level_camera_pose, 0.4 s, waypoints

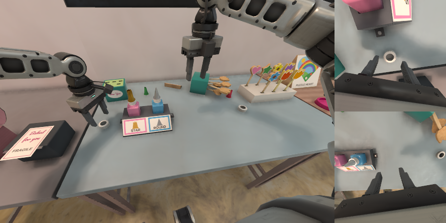R 104 176 388, 0 100 0, 94 0 33, 47. L -277 323 323, 0 100 0, -24 0 -97, 62. Base. Head -16 42. Camera 378, 0 67 74, 100 0 0
R526544347500600500594500533047 L431581331500600500476500403062 B500500500 E500500

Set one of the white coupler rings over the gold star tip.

L431590331500600500476500403062
